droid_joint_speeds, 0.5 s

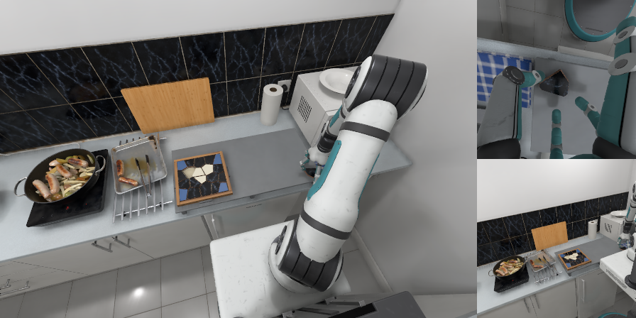R joints 40 37 112 0 30 -85, 435 -309 105, 0 0 -100, 70 72 0, 71, tips 0 -44 147, 113 -37 129, 26 35 147, -26 35 147, -113 -37 129. Torso joints 861. Base. Camera 13 167 898, 57 -14 -81, -24 -97 0

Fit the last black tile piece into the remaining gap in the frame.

[-0.01, 0.00, 0.00, 0.00, 0.00, 0.01, 0.55, 0.000, 0.000, 0.000, 0.000, 0.000, 0.000, 0.000, 0.000, 0.000, 0.000, 0.000, 0.000, 0.000, 0.000, 0.000, 0.000, 0.000, 0.000, 0.000]
